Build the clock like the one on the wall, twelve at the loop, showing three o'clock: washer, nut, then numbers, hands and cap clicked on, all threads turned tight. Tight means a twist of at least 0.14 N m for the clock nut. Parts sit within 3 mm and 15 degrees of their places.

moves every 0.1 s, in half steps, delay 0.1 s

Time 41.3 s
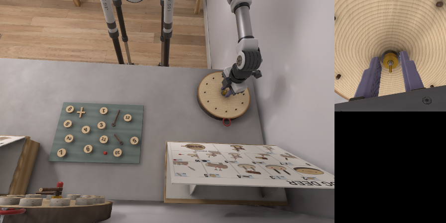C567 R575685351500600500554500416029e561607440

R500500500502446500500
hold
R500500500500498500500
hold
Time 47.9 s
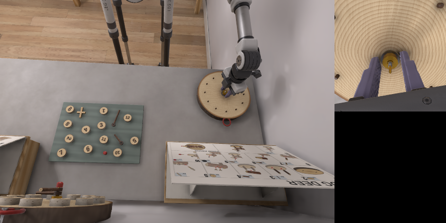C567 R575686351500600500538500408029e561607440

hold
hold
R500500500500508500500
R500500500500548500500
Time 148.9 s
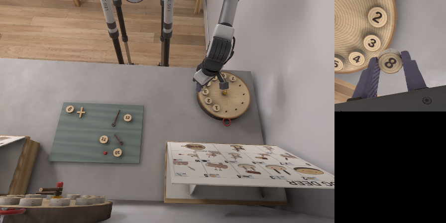C567 R551671351500600500427500432033e559596442

R640500537500490498500
R640500535500490498500
R636500535500490500500
R615504530500490500500
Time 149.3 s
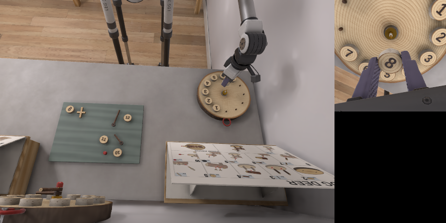C567 R580670358499600500432500427033e559599446

R587506523500492498500
R554506511
R528506503
hold
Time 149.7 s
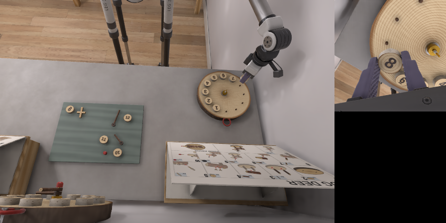C567 R595671362500600500435500424033e559601445

R502502500
hold
hold
hold
R498530500
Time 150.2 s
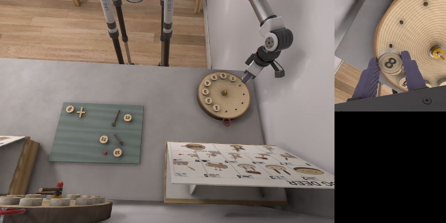C567 R596672362500600500435500424033e559601445

R496558502
R496568502
R500550500
R500532500e502524502
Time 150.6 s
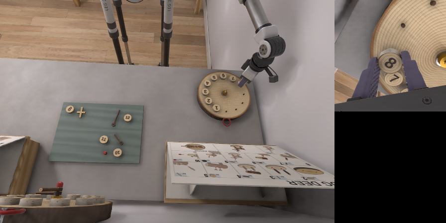C567 R595683363500600500435500424033e560607445

R500520500
R500510500
hold
hold
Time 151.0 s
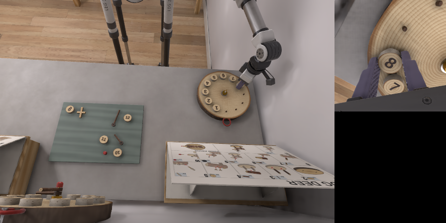C567 R595686363500600500435500424033e560609445

hold
R500512500
R500524500
R500526500
R500524500
R500526500500498502500
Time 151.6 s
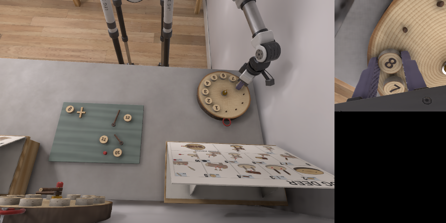C567 R596687363501600500435500424033e560610444

hold
hold
R500510500
R500500502
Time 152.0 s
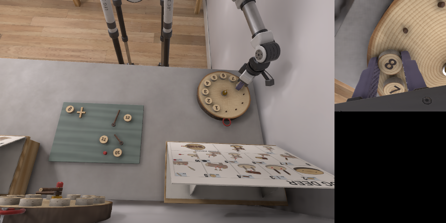C567 R596687362500600500435500424033e560610444

R500498502
hold
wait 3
R500498500500500500510
R500498500500500502508
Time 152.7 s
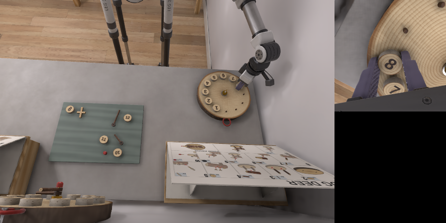C567 R596687362501600500435500424033e560610445

hold
hold
R498500500
hold
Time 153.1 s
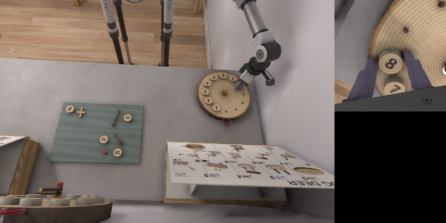C567 R596687363500600500435500424041e560610445

hold
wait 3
R500486500
R498468500
R480440497500504498500
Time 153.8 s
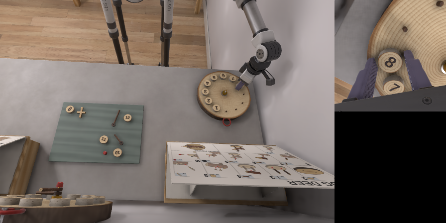C567 R595684363500600500435500424041e560608445

R456428492500508500500
R415442486500512500500
R381466480500512500500
R361488477502512500500
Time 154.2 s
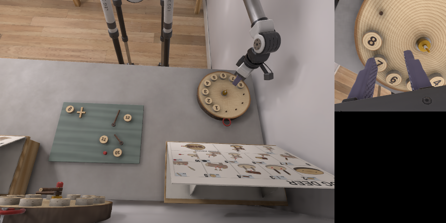C567 R581673360500600500430500428041e559600448

R357496475502510500500
R357502475500510502500
R357502475500512502500e503494472
R357500475500512502500e504496460
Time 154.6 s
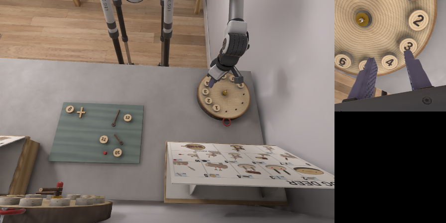C567 R552672355500600500425500434041e558597445

R357500472500512500500e505494446
R359500475500510500500
R359500475500510502500
R359500475502512502500
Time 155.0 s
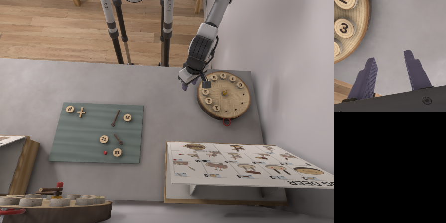C567 R524672350500600500421500439041e559595432

R359500475502512500500
R359500475500512500500
R359500475500510500500
R361500475500510502500
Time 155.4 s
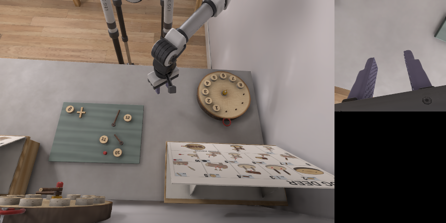C567 R495672345501600500416501446041e556593409

R359500475500512502500e455506371
R359500475500512502500e443510371
R359500473500512500500e429508370
R361500473498512500500
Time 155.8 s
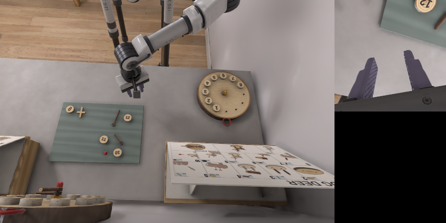C567 R467672340500600501412500453041e544594383

R359500473498512500500
R359500475500510500500
R359500475500510500500
R359502473500510502500
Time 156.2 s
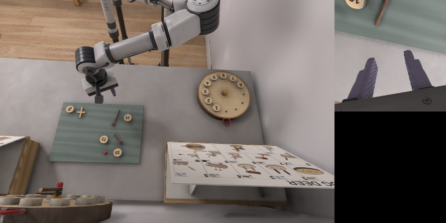C567 R438672335501600500409501460041e523595361

R359504473500512502500
R361514475500512502500
R367526475498512502500
R395544480498510502500
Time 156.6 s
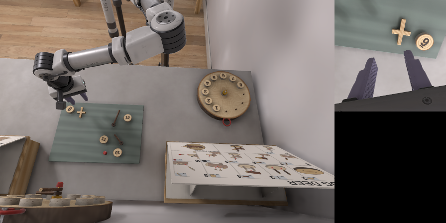C567 R411675330500600501406500467041e498598347

R427552486498510500500
R464546492
R486530495
R500514498500500502500
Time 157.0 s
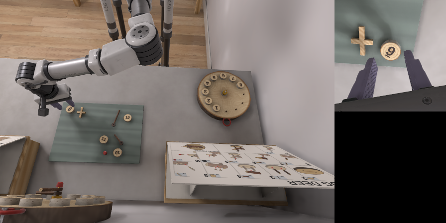C567 R401684328501600500404501471041e488604344

hold
hold
hold
R500514500
R500528500e496524496
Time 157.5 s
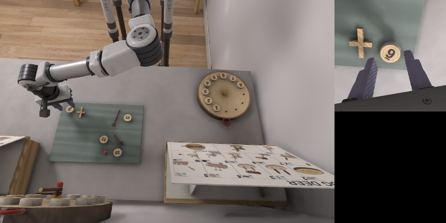C567 R401684328500600500404500471041e488605343

R500538500
R500536500
R500524502
hold
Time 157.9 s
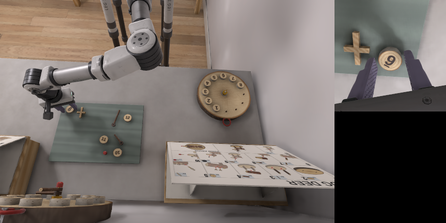C567 R401691328500600500404500471041e488609343

R500500500
R500500500500500500481
hold
hold
hold
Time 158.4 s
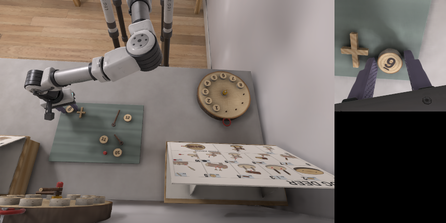C567 R401692328500600500404500471038e488609343

hold
hold
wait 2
R500484500
R502466500
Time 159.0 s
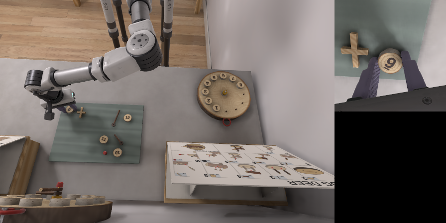C567 R401691328500600500404500471032e488609343

R514436501500496500500
R532416504500492500500
R568414508500490500500
R603430513500492500500
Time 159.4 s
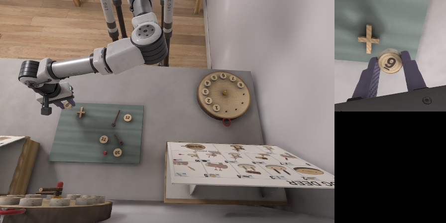C567 R407676329500600500405500467032e495600346

R629456517500490500500
R639478517502490498500
R643494518502490498500
R645502518502492500500
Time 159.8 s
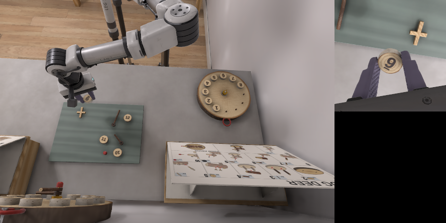C567 R434670332500600500408500461032e520594358

R645502518500492500500e615500596
R643500518500490500500
R643500518500490498500
R643500518502490498500
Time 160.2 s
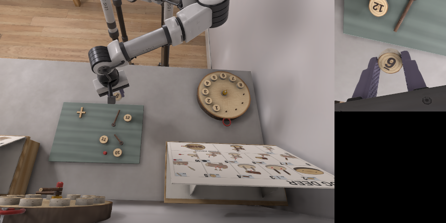C567 R463670335499600499411499455032e541594379

R643502518502490500500
R641502517500490500500
R641500517500492500500
R641500517500492498500
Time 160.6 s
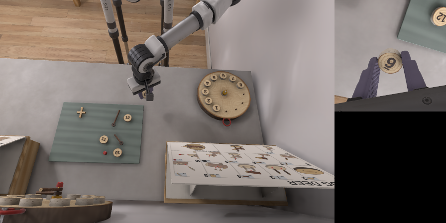C567 R492670339499600500414499450032e554594403

R643500518500490500500
R643500516500490500500e521512597
R643500516500490500500e515514589
R641500515500490498500e510514577
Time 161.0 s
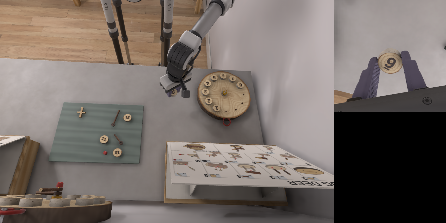C567 R520670342499600500417499444032e559596423

R643500518500490498500e505510564
R643500516500492500500
R643500516500492500500
R643500516500490498500
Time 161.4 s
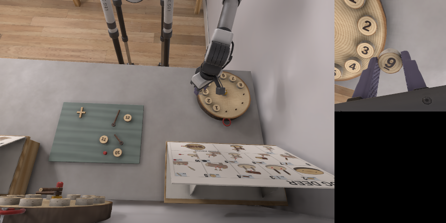C567 R546670345499600500420499440032e559598433

R643500516500490498500
R643500516500490498500
R643500516498490500500
R639500515498490498500
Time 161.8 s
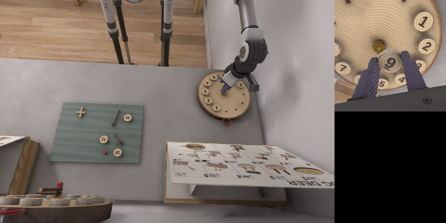C567 R578670349499600500425500434032e560601437

R618504512500492498500
R588506507500494498500
R554508503
R528506501
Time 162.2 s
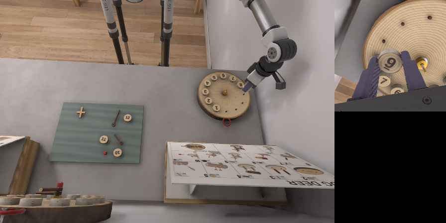C567 R597671351500600500428500430032e561604434

R510504499
hold
hold
hold
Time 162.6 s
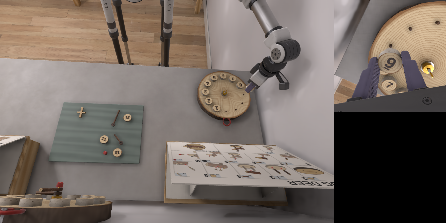C567 R599672351500600500428500430032e561604433

hold
R498530500
R498558500
R498566500
R498548500
R500532500
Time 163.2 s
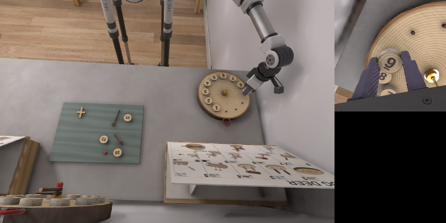C567 R598682351500600500428500430032e561609433

R500522500
hold
hold
hold
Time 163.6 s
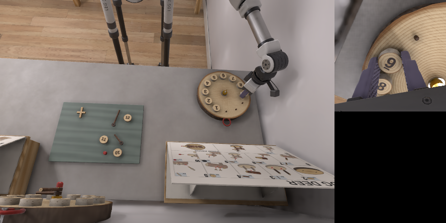C567 R598686351500600500428500430032e561611433

hold
R500500500
R500508500
R500520500
R500526500
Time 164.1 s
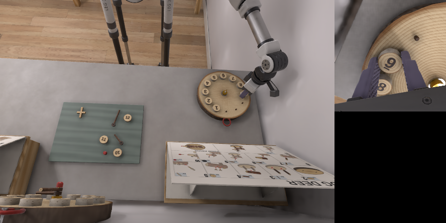C567 R598686351500600500428500430032e561611433

R500526500
hold
R500524500
hold
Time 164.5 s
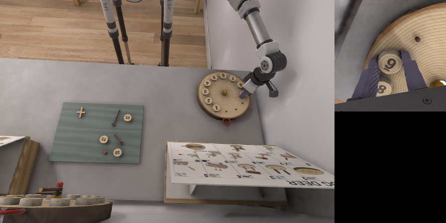C567 R598687351501600500428500430032e561612433

hold
R500510500
R500500500
R500496500
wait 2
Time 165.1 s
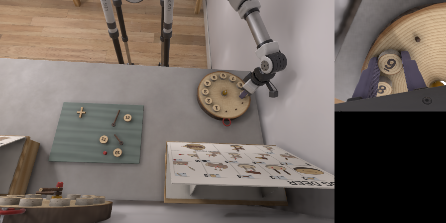C567 R598687351500600500428500430032e561612433

hold
hold
R500496500500500500510
R500496500500500500508
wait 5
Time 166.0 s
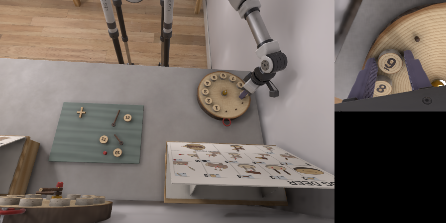C567 R598687351500600500428500430040e561611433

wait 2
R500486500
R496468498
R480442491500508500500
R457430480500516502500
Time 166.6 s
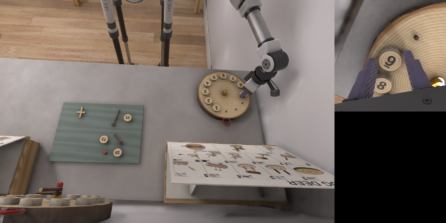C567 R598683351500600500428500431040e561608433

R420442462500522500500
R389466446500524500500
R371488437500524500500e500494468
R369496435500522502500e498496456
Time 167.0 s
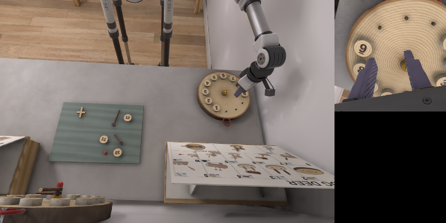C567 R581673342500600500418500442040e560603430

R369502437500522502500e497498446
R369502437502522500500e493494438
R369500435500524500500
R369500435500524500500
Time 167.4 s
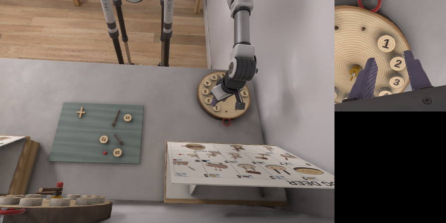C567 R554673330500600500411500455040e559602418

R369500435500522500500
R369500435500522500500
R369500435500522502500
R371500435500524502500
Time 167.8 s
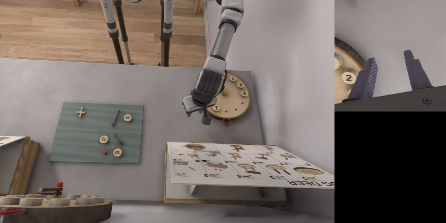C567 R528673317501600500405501470040e555602400

R371500435500524502500
R369500435500524500500
R369500435498522500500
R369500435498522500500
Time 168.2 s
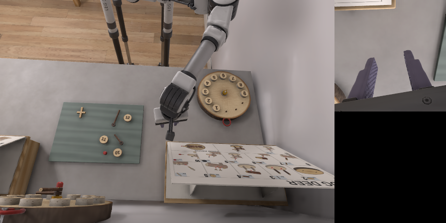C567 R502672304500600501401500486040e544602380

R371500435498522500500
R371504435500522500500
R371514435500522500500
R377526439500524502500
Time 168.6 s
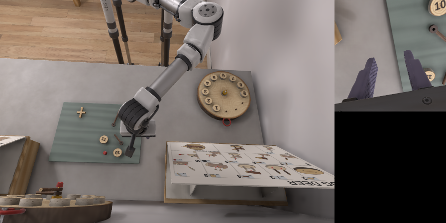C567 R476673291500600501400500501040e527605361

R400544451498522502500
R434554466498518500500
R469548482498510500500
R490532493
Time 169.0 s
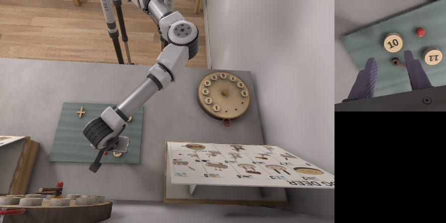C567 R458682282500600500401500515040e514611352

hold
R500504500
hold
hold
R504514500
